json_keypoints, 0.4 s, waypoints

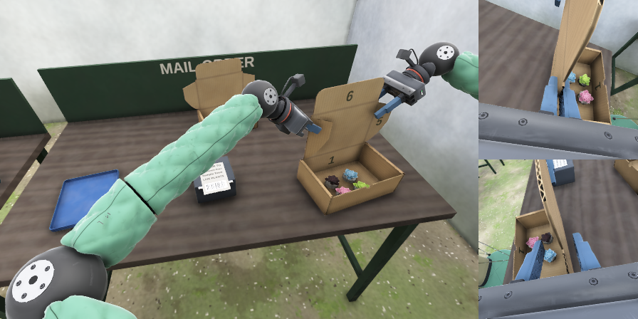R 848 -158 1032, -9 81 -58, 100 9 -3, 45. L 829 28 1011, 6 -82 -57, -100 -9 3, 5. Base. Camera 313 349 1416, 73 -14 -67, -21 -98 -3
{"right": {"points": [859.1, -255.4, 1101.4, 815.9, -161.2, 1032.9, 880.1, -155.1, 1031.2]}, "left": {"points": [822.0, 125.9, 1080.0, 816.7, 26.7, 1011.6, 841.8, 29.0, 1010.9]}, "base": [0.0, 0.0, 0.000]}

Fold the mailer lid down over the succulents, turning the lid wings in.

{"right": {"points": [859.4, -300.7, 1091.2, 816.2, -205.9, 1023.6, 880.5, -199.8, 1021.9]}, "left": {"points": [821.7, 126.3, 1079.6, 819.1, 27.4, 1010.9, 839.3, 29.3, 1010.4]}, "base": [-0.1, 0.1, 0.000]}
